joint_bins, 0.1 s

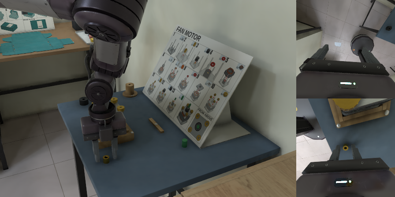R joints 82 61 -124 115 -53 -20 73, 332 -264 22, 0 0 -100, 92 -40 0, 36. L joints -9 123 4 111 -71 28 120, 401 424 310, 0 0 -100, 0 -100 0, 110. Torso joints 821. Base. Camera -24 -851 546, 58 67 -46, 76 -66 0

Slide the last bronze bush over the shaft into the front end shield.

128 128 128 128 128 128 128 1 128 128 128 128 128 128 128 255 128 128 128 128
